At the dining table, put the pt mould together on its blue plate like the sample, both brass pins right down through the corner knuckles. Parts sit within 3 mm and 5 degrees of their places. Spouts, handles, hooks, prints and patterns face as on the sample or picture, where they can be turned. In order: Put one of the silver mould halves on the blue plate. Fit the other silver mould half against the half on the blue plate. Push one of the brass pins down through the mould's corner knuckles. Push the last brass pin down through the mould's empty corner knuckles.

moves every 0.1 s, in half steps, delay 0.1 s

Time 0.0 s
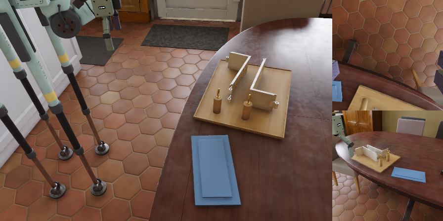C544 R449601435500600500493500600120e471572517

hold
B502498500
B507493500
B513485500
B520477500
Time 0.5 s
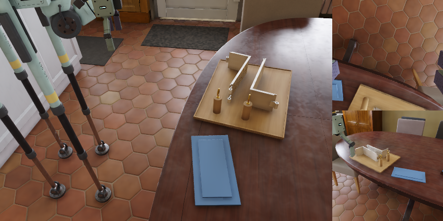C544 R450601434500600500493500600120e472572516

B526471500
B531466500
B533463501
B536459501
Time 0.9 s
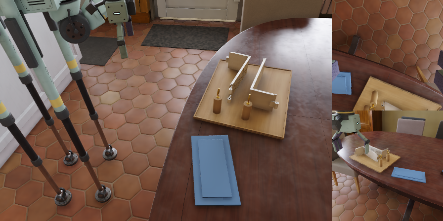C544 R462601422500600500493500600120e483572506

B537459500
B536460500
B534462500
B531465500
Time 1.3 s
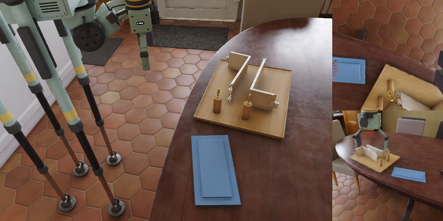C544 R479601406500600500493500600120e499572490

B527470500
B521476500
B515483501
B508491500
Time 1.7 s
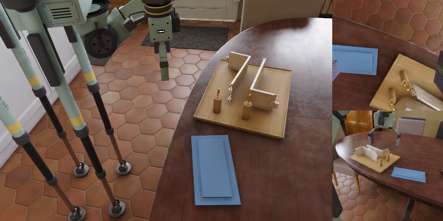C544 R490601395500600500493500600120e512572477

hold
hold
hold
hold
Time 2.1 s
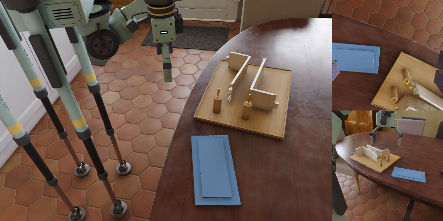C544 R491601394500600500493500600120e514572475

hold
hold
R501500502497508500500
R505500503496518498500e494500515
R511500507492534496500e492504528
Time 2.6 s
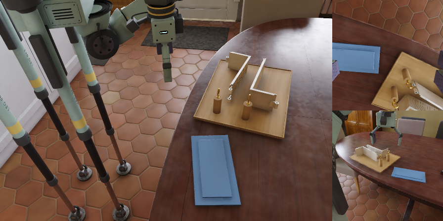C544 R492601394500600499495501600120e514573476

R513500510488548495500e490510537
R515500511485558494500e490518545
R516500513485562492500e486516548
R516500513485564489500e483516551
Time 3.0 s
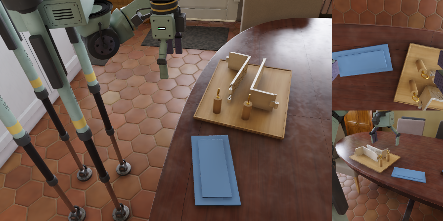C544 R494601395502600493521507597120e512574483

R516502513486564486500e485522544
R517504511486564483500e488530544
R516510513486562483500e489538540
R516522513486562480500e497560534
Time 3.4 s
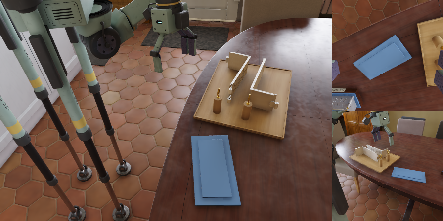C544 R497602398504598480563513576120e509579492

R516538513488560479500
R515562511489552481500
R513582510490546482500
R508590506494532487500
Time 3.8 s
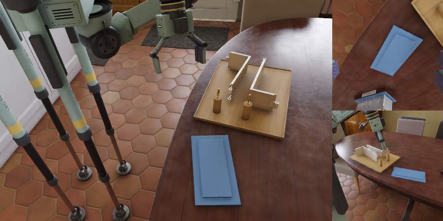C544 R501610401507594467593506537120e509596499

R503586503498518491500
R501564502
R501542502499502498500
R501518502
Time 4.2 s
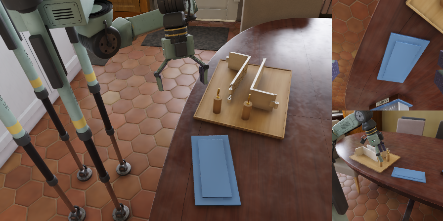C544 R502627402507593463598500521120e506613503

R500506500
hold
hold
R507500505503494503460
R513500513502484506460
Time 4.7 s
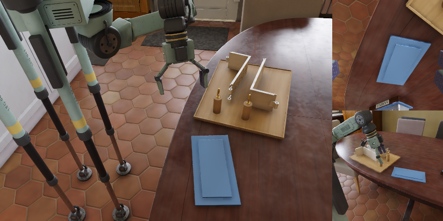C544 R502629402508593463598500521120e506616504

R528500524503470513460
R540500535504458517460
R549500543507448520460
R554500549505440522460
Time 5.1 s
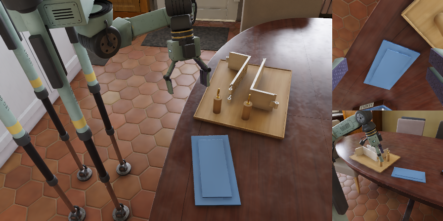C544 R507629406507594466592508539099e503614507

R557500549505438522460e475476529
R558500551507436520460e470444536
R555500550508436519460e469436531
R556500552508434519465
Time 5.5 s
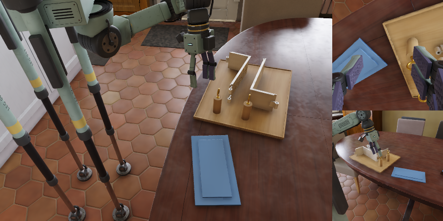C544 R519630416505596473564518575063e498608513

R557500549508436516500
R557500549509436514500
R555500548509436514500
R557502549509436514500
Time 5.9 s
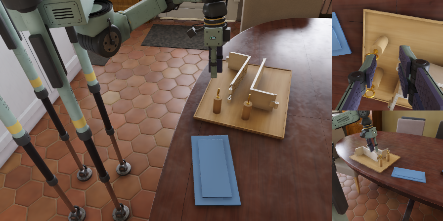C544 R531630427503598481520518596027e494600516

R557504549509434511500
R557504549509436508500
R557504549509434508500
R554508549509436508500
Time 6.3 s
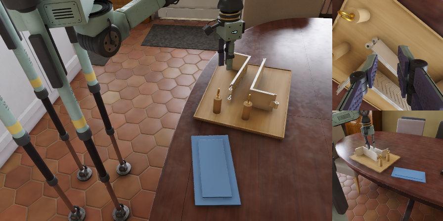C544 R543630438502599488471512595028e493594517

R555512548511436507500
R555518548509436505500
R550526544510440502500
R542530538508450501500
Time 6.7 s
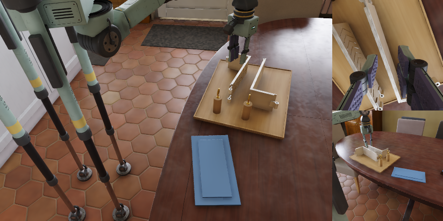C544 R555633448500600495431503572028e494590515

R528530524506468501500
R515528511503484500500
R503518503
R500506500
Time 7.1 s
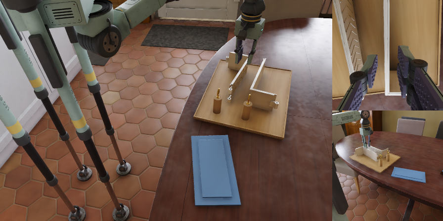C544 R561639453499600499414500552028e495591514

hold
hold
R498512501
R497528503502502499500
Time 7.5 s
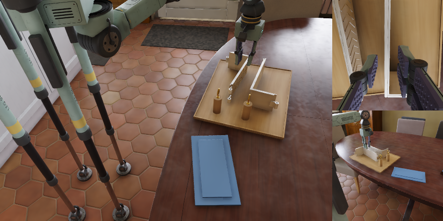C544 R561640453499600499414500551028e495591514

R497554503
R500570500502500499500
R500568500
R500558500
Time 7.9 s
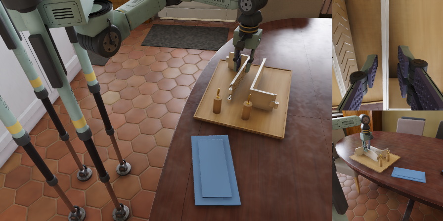C544 R560647454500600500415500552028e495596515

R498540501
R500526500
R500512500
hold
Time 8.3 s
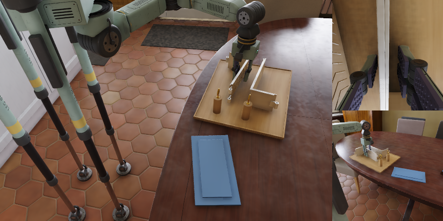C544 R560659454500600500415500552028e495600516

hold
R500500500500500500472
hold
hold
hold
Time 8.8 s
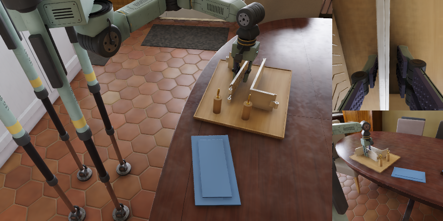C544 R560659454500600500415500552022e495600516

hold
hold
hold
hold
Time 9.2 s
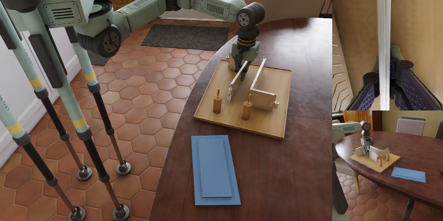C544 R560659454500600500415500552003e495600516

hold
hold
hold
hold
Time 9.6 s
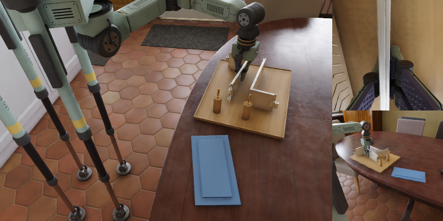C544 R560659454500600500415500552003e495600516

R500482500
R500462497
R498436494
R496418485500498500500
R493404472500494500500
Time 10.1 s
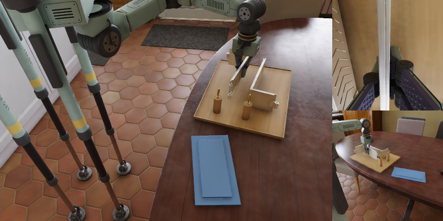C544 R560653453500600500415500552003e495597515

R487400456500492500500
R481410440500490500500
R477422426500488500500
R473440415500486500500
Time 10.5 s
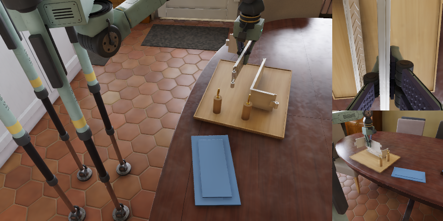C544 R558635447501600500412501548003e497586511

R471452407500486500500
R469466401498484501500
R467476398498482501500
R467486395498482501500
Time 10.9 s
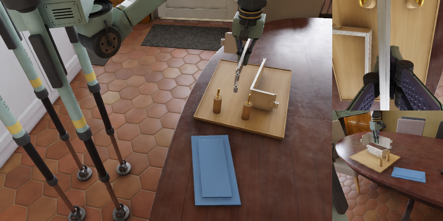C544 R552622426501600501407501537003e503578500

R467494395500484500500
R467500395500484500500
R467506395500482500500
R468514396498482501500
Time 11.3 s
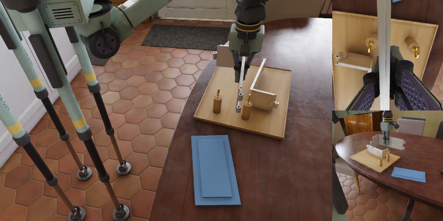C544 R545621403501600501403500525003e510573485

R468522396497482500500
R469534401499484498500
R471546407499486498500
R473564415498486501500
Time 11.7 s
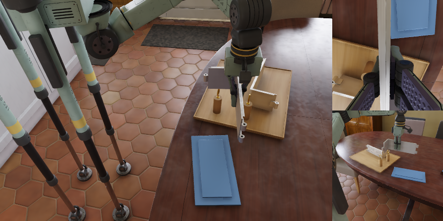C544 R538626382501600501401501512003e516572469

R479578431498488501500
R484586453499492498500
R491584471499496498500
R497566487
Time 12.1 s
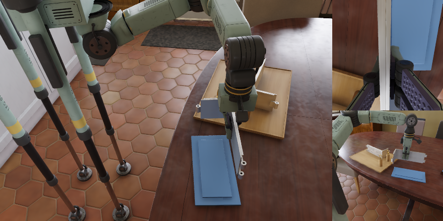C544 R533641367500600501400500503003e520578456

R499544496
R500520500
R498506501
hold
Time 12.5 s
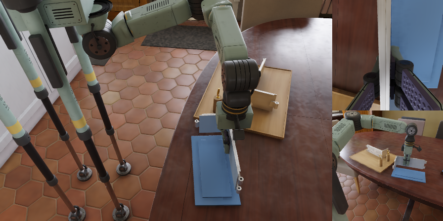C544 R533652365501600500400501503003e522583454

hold
R500510500500498500500
R500524500
R499534498
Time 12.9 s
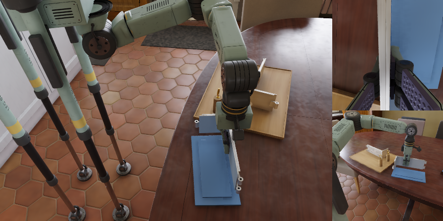C544 R533653365501600500400501502003e522583454

R497532497
R495522497
R495510497
R497502497
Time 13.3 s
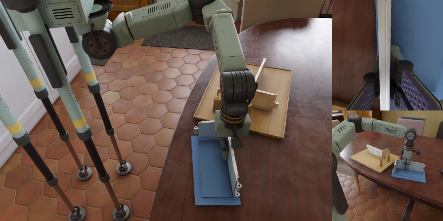C544 R532659365501600501400501502003e523586453

R499502498
hold
hold
hold
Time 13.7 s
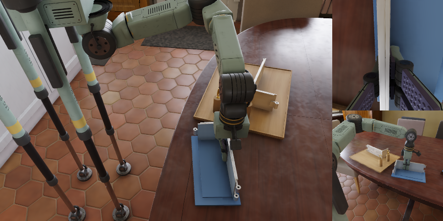C544 R532660364501600500400501502003e523587453

R500500500500500500522
hold
hold
hold
hold
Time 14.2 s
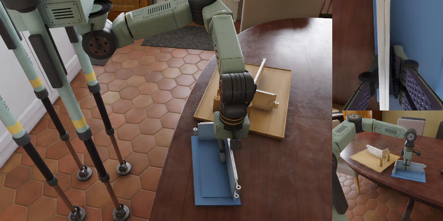C544 R532660364500600500400500502016e523587453

hold
R500494500
R500480500
R500454500
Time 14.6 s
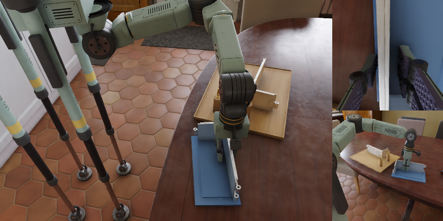C544 R532660364501600501400501502028e523586453

R500428500
R504410505
R507402512500502500500
R517414533500506500500
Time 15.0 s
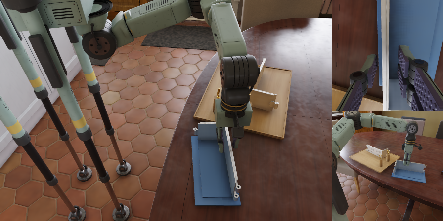C544 R532646364501600500400501502028e521580454

R532436560500510500500
R544462583501514502500
R549486592501518502500
R552498597501518502500
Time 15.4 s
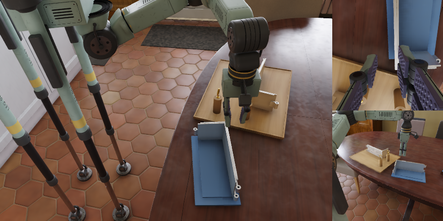C544 R537632373501600500400501507028e518574464

R552502600500518500500
R552502600500518500500
R552504597500518500500
R552506597501518502500
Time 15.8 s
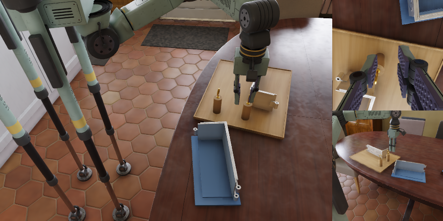C544 R549631396500600500402500522028e514577480

R551506595503518500500
R551508595502518499500
R551512595500518500500
R549518592500516500500
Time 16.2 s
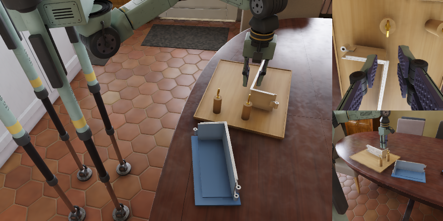C544 R560633417500600500406500535028e510581492

R546524586500516500500
R534526565502512499500
R521526540502506499500
R508520516
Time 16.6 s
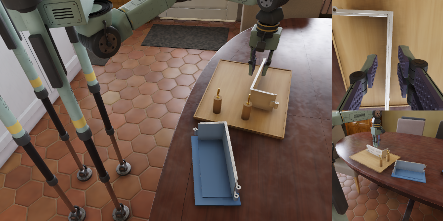C544 R569637434500600500411500545028e506585499

R504510505500502500500
hold
hold
hold
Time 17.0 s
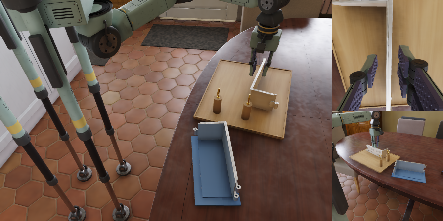C544 R570640436500600500411500547028e506587500

R500514500502500499500
R500530500
R500552500
R500566500
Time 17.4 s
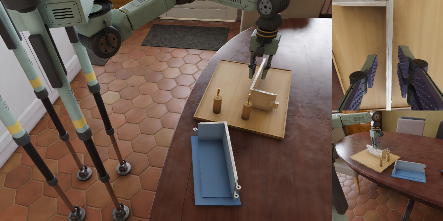C544 R570644436500600500412500547028e506588500

R499570498
R500558500
R500538500
R500524500
